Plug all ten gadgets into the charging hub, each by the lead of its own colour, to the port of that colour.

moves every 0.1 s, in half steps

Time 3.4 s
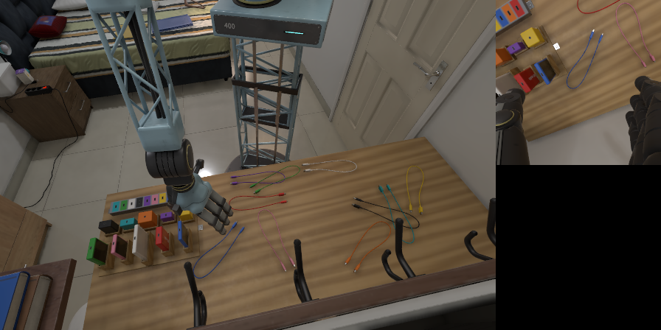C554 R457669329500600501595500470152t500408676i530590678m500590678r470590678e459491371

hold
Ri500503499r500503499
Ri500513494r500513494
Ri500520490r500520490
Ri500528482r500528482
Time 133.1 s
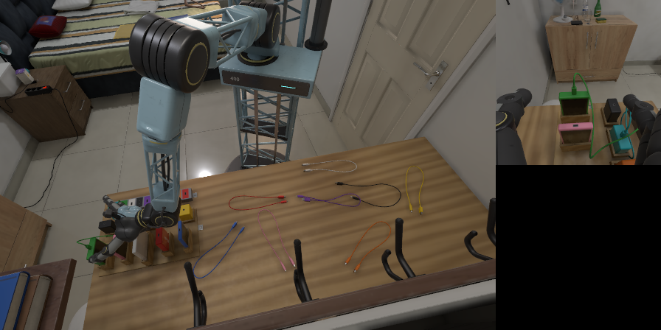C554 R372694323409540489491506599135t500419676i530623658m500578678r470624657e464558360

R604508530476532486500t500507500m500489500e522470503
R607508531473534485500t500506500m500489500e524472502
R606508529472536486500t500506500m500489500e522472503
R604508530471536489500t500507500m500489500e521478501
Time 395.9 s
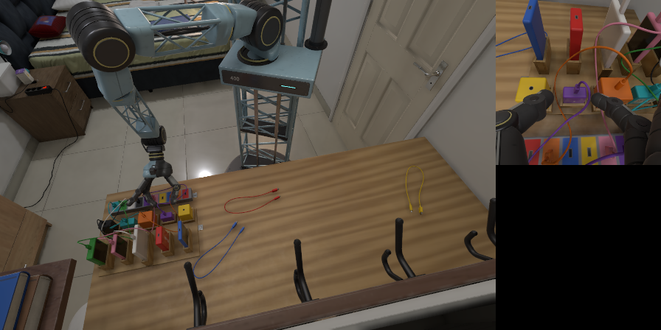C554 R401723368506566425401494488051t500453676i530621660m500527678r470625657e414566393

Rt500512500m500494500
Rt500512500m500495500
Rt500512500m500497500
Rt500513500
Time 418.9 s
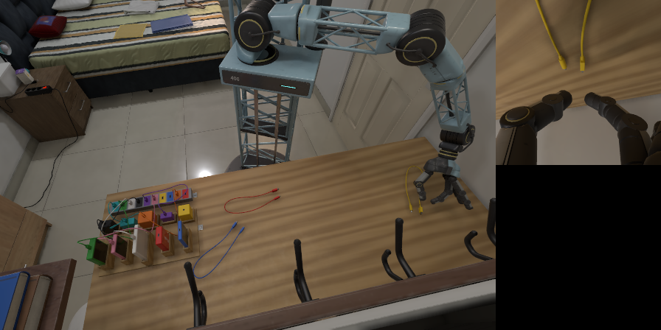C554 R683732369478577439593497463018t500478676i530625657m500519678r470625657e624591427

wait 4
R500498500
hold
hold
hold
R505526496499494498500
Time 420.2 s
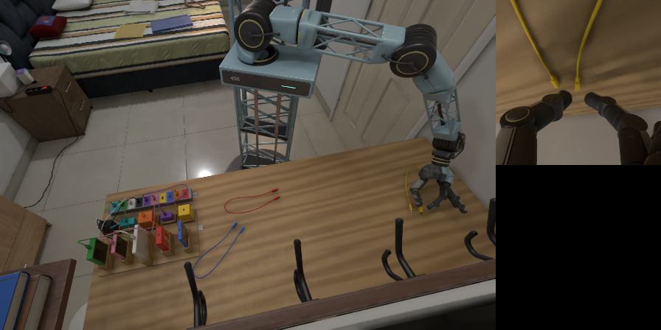C554 R685744368483577438595497470018t500478676i530625657m500519678r470625657e624602427

R500534500
R501516502
hold
R499502498
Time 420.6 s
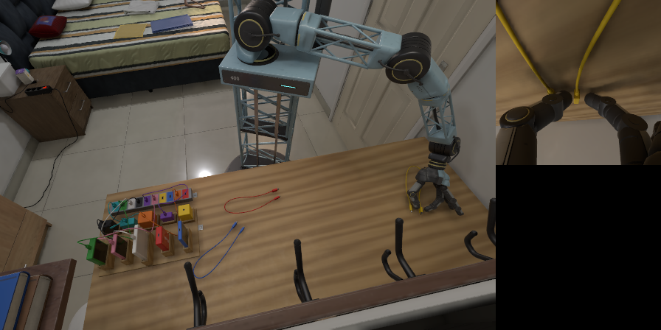C554 R685749368484576438596497471017t500479676i530625657m500519678r470625657e624607427

hold
Rt500501501m500498500
Rt500504501m500495500
Rm500495500
Rt500505500m500495500
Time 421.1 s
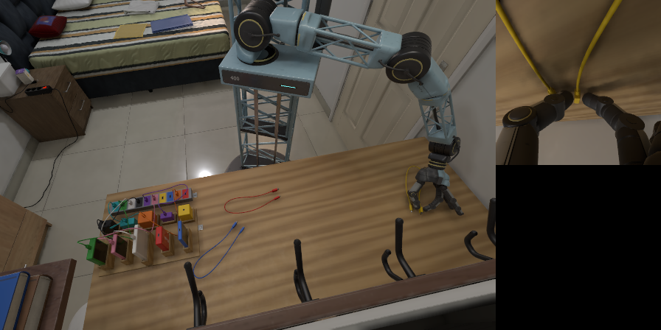C554 R685748368484576438596497471011t500481676i530625657m500515678r470625657e624607427

Rt500506500m500494500
R500504500t500506500m500495500
Rt500506500m500494500
Rt500512494i500497503m500482491r500497502
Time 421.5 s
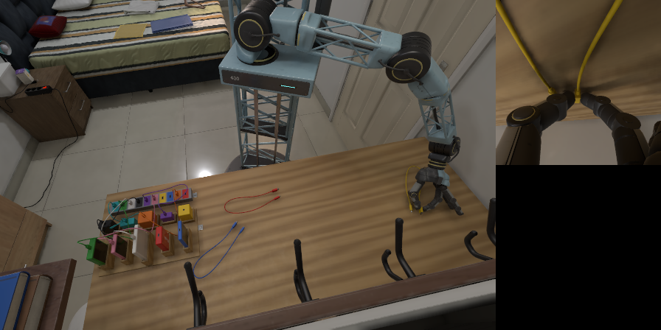C554 R685748368484576438596497471005t500484677i530625657m500512679r470625657e624607427

Rt500524487i500493506m500465479r500494505
Rt500533480m500454466r500493506
Ri500493506m500455468r500492506
Ri500492506m500454468r500492506
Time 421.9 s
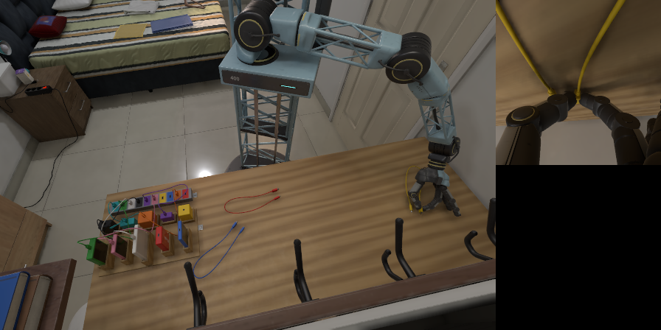C554 R685749368484576438596497472001t500486675i530618663m500511678r470616664e624607427

Ri500492506r500492506
Ri500492506r500492505
Ri500492505r500492505
Ri500507495r500509493
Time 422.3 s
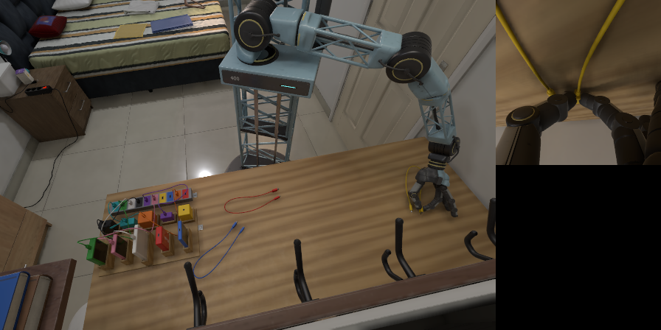C554 R685749368485576437596496472001t500486675i530612667m500511678r470607670e624606427

Ri500514488r500517487
Ri500517485
Rt500531483i500512489r500511491
Ri500504496r500505496
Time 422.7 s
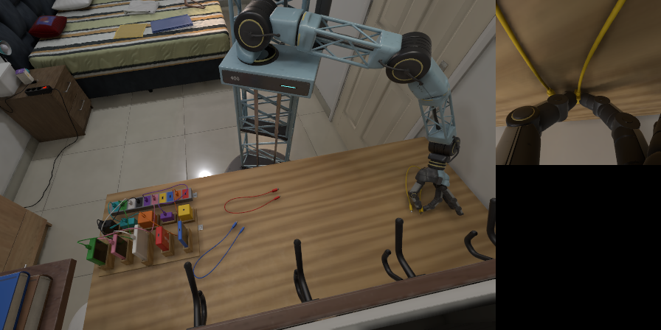C554 R685749368484576437596497472001t500486675i530628654m500511678r470625656e624607427

Ri500499501
hold
hold
hold
hold
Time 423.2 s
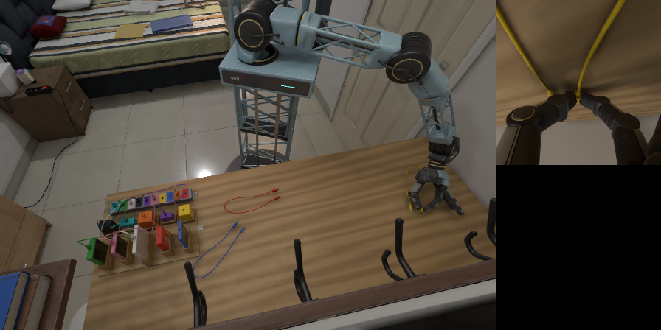C554 R685749368484576437596497472001t500486675i530626656m500511678r470626655e624607427

R496480501
R489458506502500499500
R469444519506500498500
R444446533512502496500
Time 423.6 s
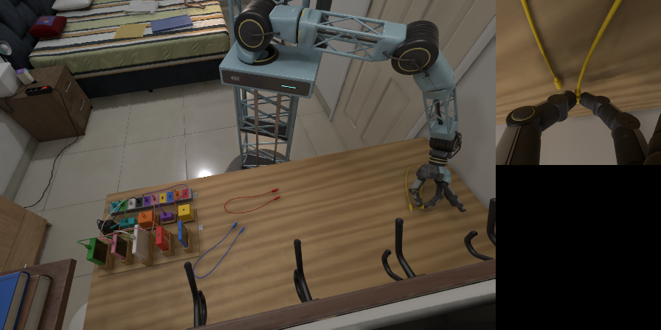C554 R682742370485578439596496472001t500486675i530626656m500511678r470626655e624595427

R427450543516500495500
R417456549521500494500
R406462555525500493500e462386464
R398464558529500492500e453392456
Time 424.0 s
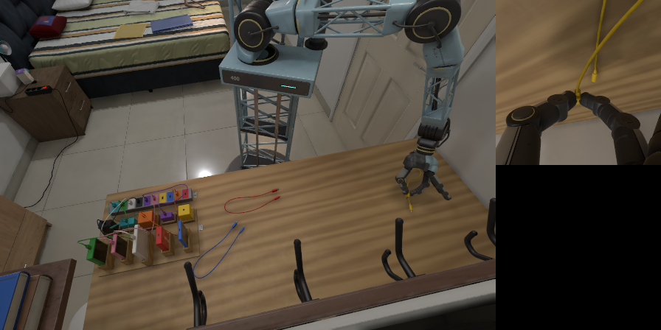C554 R665732380490586450596495472001t500486675i530626656m500511678r470626655e619569423

R394464559532500493500
R395464561534500491500
R394466562534500491500
R392468560535500493500
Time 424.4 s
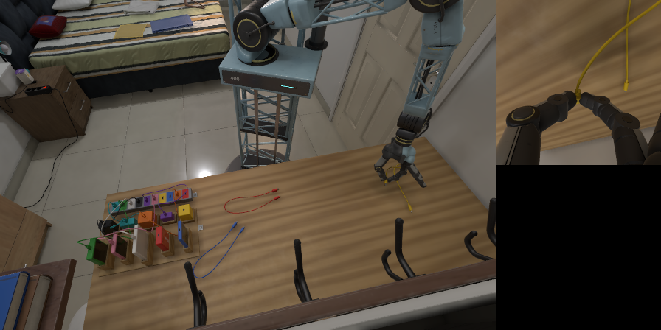C554 R643725393497596471596495472001t500486675i530626656m500511678r470626655e609548417

R416476545528502496500
R459488522514502499500
hold
hold
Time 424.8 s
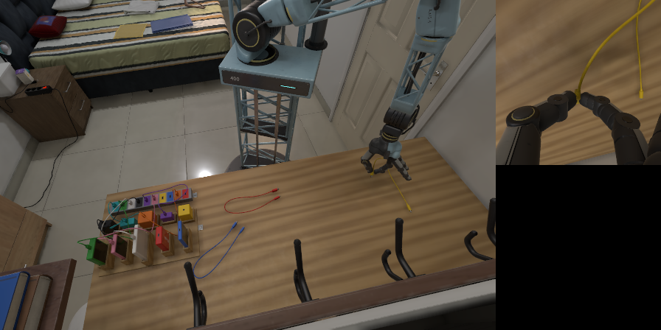C554 R632722400499599483596496471001t500486675i530626656m500511678r470626655e603541412

hold
hold
hold
R453488521514500495500
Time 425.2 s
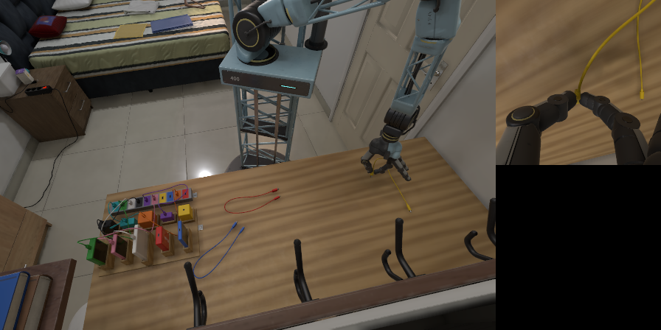C554 R632722400498599484596497471001t500486675i530626656m500511678r470626655e602541411

R405476541528500491500e448452469
R381472546534498489500e442454464
R381476546534498489500e451464470
R382480543534500491500e445476452
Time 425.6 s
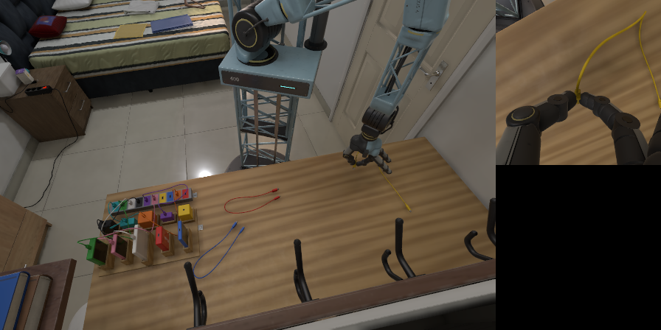C554 R610716409506600505596496471001t500486675i530626656m500511678r470626655e594532408

R377484540534502491500e425490419
R369486533535502490500e413502403
R370488532535502490500
R372490531534502491500
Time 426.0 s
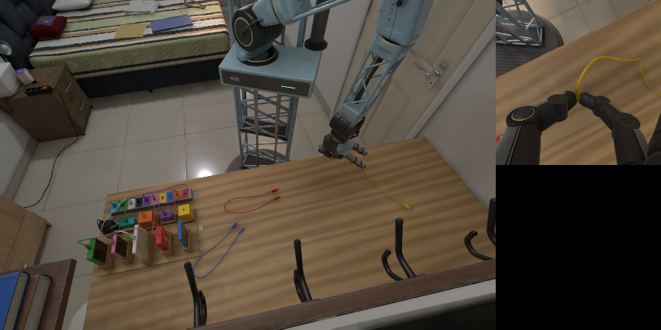C554 R585712416513595529595496469001t500486675i530626656m500511678r470626655e577531391

R370492525532502493500
R368494519531502494500
R368494516529502492500
R367496514528504494500
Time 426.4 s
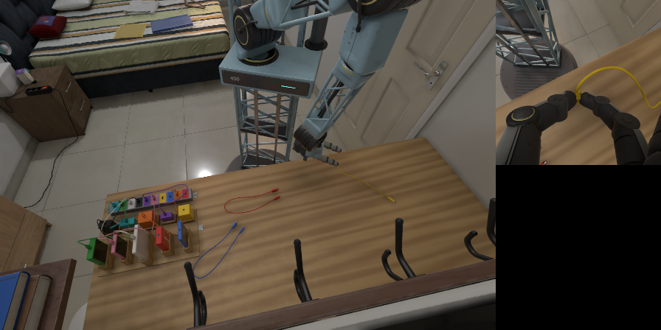C554 R557710421520585548594497467001t500486675i530626656m500511678r470626655e560537375

R367496512524504494500
R369496510519506495500
R368496509518508497500
R366496507515510496500
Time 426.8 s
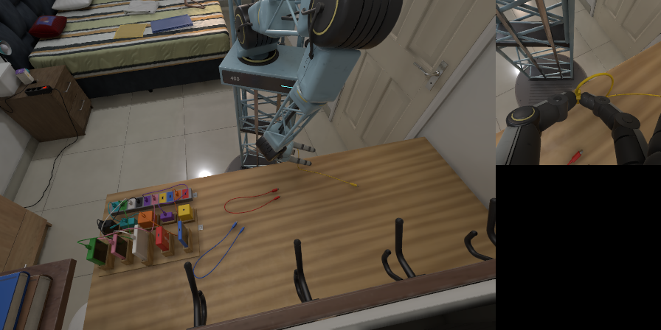C554 R529709423526576559592498461001t500486675i530626656m500511678r470626655e542546362

R368496506512514496500
R368496506508516497500e385532465
R369494500506520498500e376526474
R369494498504524499500
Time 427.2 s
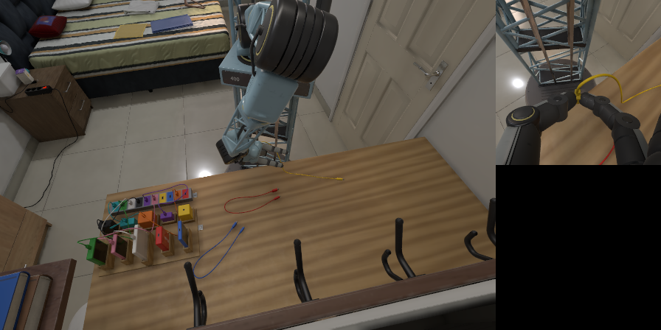C554 R501708423537572559586497450001t500486675i530626656m500511678r470626655e516553354

R369496498502526499500
R372496495500530500500
R375496493498534501500
R377496491497538502500e363510522
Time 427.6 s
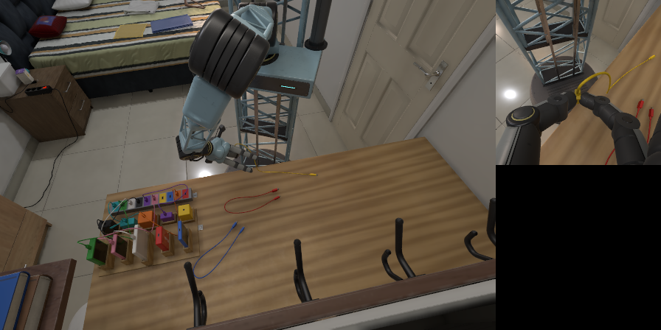C554 R474707422550571549572497431001t500486675i530626656m500511678r470626655e488558353

R380496489497542502500
R383496487498546501500
R391496486500548500500
R398498483500552500500
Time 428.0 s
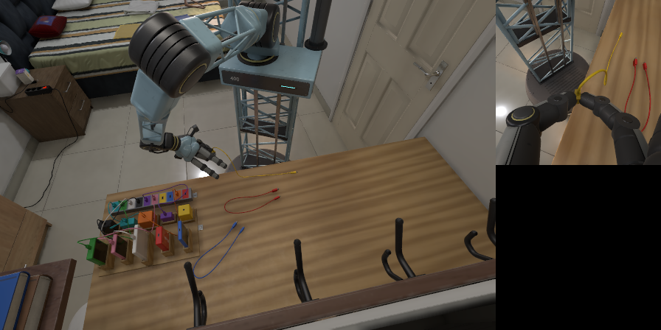C554 R449706418563572529545496411001t500486675i530626656m500511678r470626655e460561360

R405498482503554500500
R413498482502556499500
R420500481502558499500
R427500481502558499500e414504559
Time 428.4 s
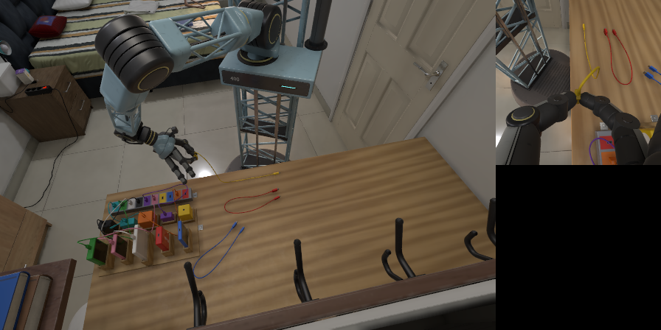C554 R430705413570571502505498400001t500486675i530626656m500511678r470626655e439565370

R431500480500560497500e423502557
R437500478500560497500e432504555
R440502475500560497500e439502555
R444502473498560497500e446500552
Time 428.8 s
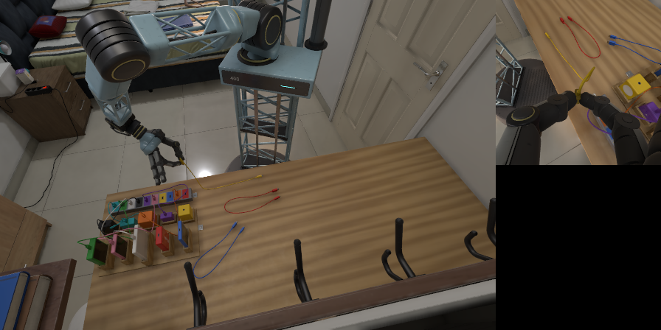C554 R415706408566570473462501408001t500486675i530626656m500511678r470626655e424565382

R446502473498562497500e454502545
R450504471498562497500e462496542
R450508468496560498500e461484551
R453512463497560500500e465482550
